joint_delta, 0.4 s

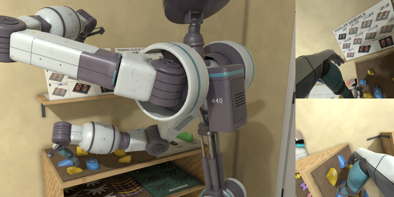R joints 48 -4 -59 83 -21 -109 39, 652 113 84, -2 -56 -83, 100 -7 3, 49, tips 21 10 153, 22 106 155, 9 54 92. L joints 119 41 -89 113 74 -86 73, 648 67 520, 0 0 -100, -100 0 0, 119, tips 22 14 152, 30 -130 154, 6 -130 154. Torso joints 558. Camera -485 877 688, 63 -75 -22, -77 -64 0

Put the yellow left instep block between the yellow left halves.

R506508483495521508523495t500506500i500497500m500500499 L501499500500500500500500
